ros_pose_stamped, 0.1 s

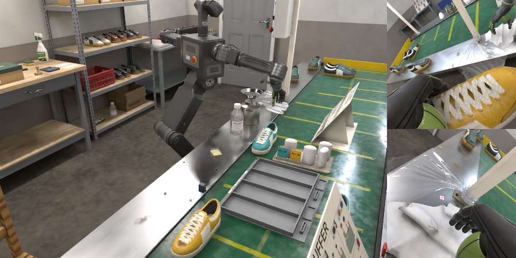R 501 -203 39, 0 2 -100, 89 45 1, 69, tips 15 5 125, 21 89 125, 4 89 125, -12 90 121, -28 92 108. L 331 299 310, 1 0 -100, -87 50 0, 74, tips 15 0 124, 21 -89 125, 4 -89 125, -12 -89 122, -27 -88 109. Base. Camera -1040 -1735 837, 45 79 -43, 87 -50 -1
right_pose: {position: {x: 0.5011, y: -0.2029, z: 0.0386}, orientation: {x: -0.526, y: -0.850, z: -0.009, w: 0.007}}
right_gripper: {position: 0.0694}
right_thumb: {thumb_x: 0.0152, thumb_y: 0.0048, thumb_z: 0.1247}
right_index: {index_x: 0.0208, index_y: 0.0890, index_z: 0.1251}
right_middle: {middle_x: 0.0039, middle_y: 0.0892, middle_z: 0.1254}
right_ring: {ring_x: -0.0124, ring_y: 0.0900, ring_z: 0.1214}
right_little: {little_x: -0.0276, little_y: 0.0916, little_z: 0.1084}
left_pose: {position: {x: 0.3314, y: 0.2992, z: 0.3096}, orientation: {x: -0.500, y: 0.866, z: 0.000, w: 0.004}}
left_gripper: {position: 0.0739}
left_thumb: {thumb_x: 0.0152, thumb_y: -0.0001, thumb_z: 0.1244}
left_index: {index_x: 0.0208, index_y: -0.0895, index_z: 0.1254}
left_middle: {middle_x: 0.0044, middle_y: -0.0886, middle_z: 0.1254}
left_ring: {ring_x: -0.0118, ring_y: -0.0891, ring_z: 0.1219}
left_little: {little_x: -0.0267, little_y: -0.0881, little_z: 0.1093}
base: {forward: 0.0000, left: 0.0000, turn_left: 0.000}

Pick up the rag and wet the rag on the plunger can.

right_pose: {position: {x: 0.5006, y: -0.2031, z: 0.0286}, orientation: {x: -0.526, y: -0.850, z: -0.010, w: 0.007}}
right_gripper: {position: 0.0696}
right_thumb: {thumb_x: 0.0154, thumb_y: 0.0047, thumb_z: 0.1243}
right_index: {index_x: 0.0208, index_y: 0.0893, index_z: 0.1249}
right_middle: {middle_x: 0.0042, middle_y: 0.0895, middle_z: 0.1253}
right_ring: {ring_x: -0.0125, ring_y: 0.0898, ring_z: 0.1214}
right_little: {little_x: -0.0275, little_y: 0.0912, little_z: 0.1082}
left_pose: {position: {x: 0.3314, y: 0.2994, z: 0.3105}, orientation: {x: -0.501, y: 0.866, z: 0.000, w: 0.004}}
left_gripper: {position: 0.0589}
left_thumb: {thumb_x: 0.0154, thumb_y: -0.0472, thumb_z: 0.1174}
left_index: {index_x: 0.0213, index_y: -0.0636, index_z: 0.1232}
left_middle: {middle_x: 0.0049, middle_y: -0.0757, middle_z: 0.1240}
left_ring: {ring_x: -0.0121, ring_y: -0.0831, ring_z: 0.1219}
left_little: {little_x: -0.0266, little_y: -0.0852, little_z: 0.1100}
base: {forward: 0.0000, left: 0.0001, turn_left: 0.000}
